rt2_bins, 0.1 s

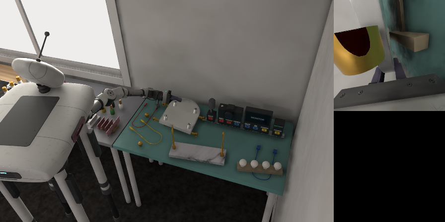R 803 -513 67, -15 -97 -18, 4 18 -98, 24. Base. Camera -825 -754 1415, 74 15 -66, 14 -99 -8

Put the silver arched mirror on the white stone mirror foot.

0 128 128 129 128 128 128 255 128 128 128
